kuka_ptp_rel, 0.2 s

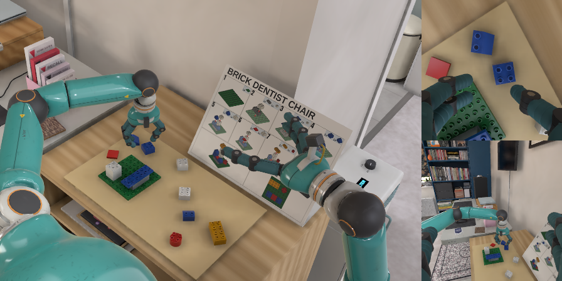R joints 95 49 24 125 100 -86 108, 389 -118 502, 31 95 -7, 95 -31 3, 126, tips 0 -75 146, 12 74 147, -12 74 147. L joints 105 74 -68 84 -96 89 -5, 619 340 73, 12 12 -99, 77 -64 2, 44, tips 0 31 145, 12 -30 147, -12 -30 146. Torso joints 328. Base. Camera -302 -397 1140, 65 36 -67, 55 -83 9

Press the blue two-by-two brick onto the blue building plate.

R: PTP_REL {A1 0.09, A2 0.02, A3 -0.08, A4 0.06, A5 -0.03, A6 0.03, A7 0.10}
L: PTP_REL {A1 0.77, A2 -4.74, A3 -0.62, A4 -7.91, A5 -0.97, A6 1.31, A7 5.13}
L: GRIP(44.0)
